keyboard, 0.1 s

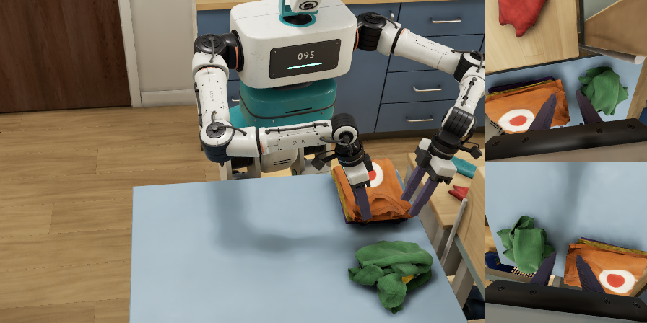R 334 1119 1100, 31 95 -6, -11 10 99, 50. L 462 1118 1115, -28 95 -13, 12 -10 -99, 50. Base. Camera 2037, 1 66 75, 100 -2 0

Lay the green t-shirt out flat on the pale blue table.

R> a2 r11 w1 j1 L> a3 r11 w2 i1 l1
